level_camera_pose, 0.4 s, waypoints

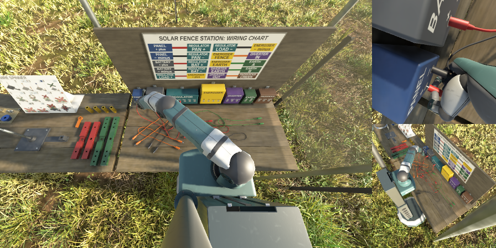R -398 829 597, -82 33 47, 39 92 4, 0, tips 13 36 105, 18 58 109, 6 46 62. Base. Head 0 64. Camera 899, 0 90 44, 100 0 0
R401707399418533547539592504000t500500500i500500500m500500500 B500500500 E500500

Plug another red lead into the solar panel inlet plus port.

R399706399417532546538592506000t507518489i504481486m500499503 B500500499
